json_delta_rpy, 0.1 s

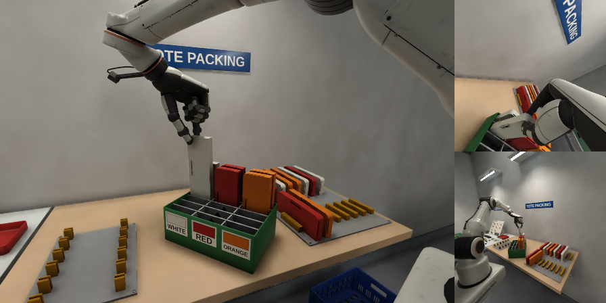R 707 60 278, -22 -19 -96, 35 -93 11, 4, tips 21 48 176, 22 84 178, 10 64 90, -14 61 80, -32 59 73. Base. Camera 146 399 395, 74 -63 -24, -64 -77 2

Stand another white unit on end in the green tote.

{"arm": {"position": {"x": 0.4, "y": 0.1, "z": -5.3}, "grip": 0.00}}
